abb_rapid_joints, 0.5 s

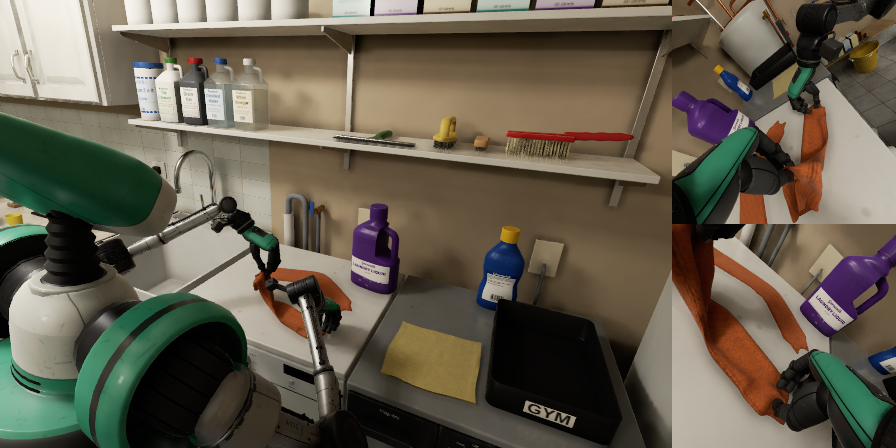R joints 39 28 -40 109 21 -84 38, 532 -92 865, 1 1 -100, 99 12 1, 15, tips 15 34 123, 21 62 124, 4 65 124, -12 61 122, -28 63 109. L joints 66 36 -44 86 85 -79 -36, 565 117 969, 2 -5 -100, -33 94 -5, 0, tips 15 -40 125, 22 -54 127, 5 -54 126, -13 -47 121, -28 -49 109. Torso joints 244. Base. Camera -155 -549 1510, 80 48 -37, 52 -85 3
T_ROB_R: MoveAbsJ [39.4,27.6,-39.7,109.3,20.7,-83.9,38.1], vmax, fine, tool0;
T_ROB_R: g_MoveTo 14.8;
T_ROB_R: Set_thumb [15.4,33.7,123.0];
T_ROB_R: Set_index [21.0,61.8,124.4];
T_ROB_R: Set_middle [4.3,65.2,124.1];
T_ROB_R: Set_ring [-12.5,61.4,121.9];
T_ROB_R: Set_little [-27.7,63.2,109.3];
T_ROB_L: MoveAbsJ [65.7,36.5,-43.9,85.5,84.8,-78.8,-35.6], vmax, fine, tool0;
T_ROB_L: g_MoveTo 0.0;
T_ROB_L: Set_thumb [14.8,-40.4,125.2];
T_ROB_L: Set_index [22.1,-53.7,126.5];
T_ROB_L: Set_middle [4.8,-53.9,126.1];
T_ROB_L: Set_ring [-12.9,-46.8,121.2];
T_ROB_L: Set_little [-27.6,-48.9,109.4];
Set_torso [243.9];
Set_base [0.0,0.0,0.0];

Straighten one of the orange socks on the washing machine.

T_ROB_R: MoveAbsJ [39.3,27.2,-39.9,109.3,19.5,-85.1,39.6], vmax, fine, tool0;
T_ROB_R: g_MoveTo 15.5;
T_ROB_R: Set_thumb [15.5,32.5,123.7];
T_ROB_R: Set_index [21.0,61.9,125.0];
T_ROB_R: Set_middle [4.4,65.4,124.3];
T_ROB_R: Set_ring [-12.5,59.7,122.0];
T_ROB_R: Set_little [-27.7,61.1,109.4];
T_ROB_L: MoveAbsJ [64.2,39.9,-48.6,86.7,74.7,-79.7,-24.8], vmax, fine, tool0;
T_ROB_L: g_MoveTo 0.5;
T_ROB_L: Set_thumb [21.5,-87.2,95.7];
T_ROB_L: Set_index [18.1,-26.0,112.1];
T_ROB_L: Set_middle [5.0,-39.6,118.6];
T_ROB_L: Set_ring [-12.9,-46.7,121.2];
T_ROB_L: Set_little [-27.5,-48.9,109.4];
Set_base [0.0,0.2,0.0];
